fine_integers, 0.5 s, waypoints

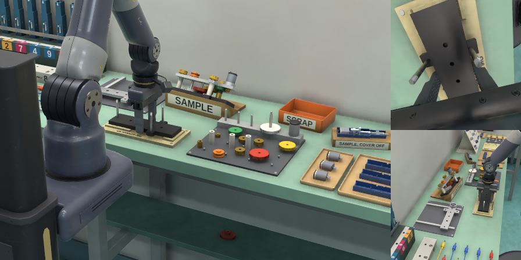R 385 -2 20, 0 1 -100, -100 0 0, 58. Base. Camera -1055 -851 782, 82 39 -42, 44 -90 1
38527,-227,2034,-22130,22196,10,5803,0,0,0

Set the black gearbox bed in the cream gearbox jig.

38485,-145,1706,-22198,22236,-17,4808,11,-2,3
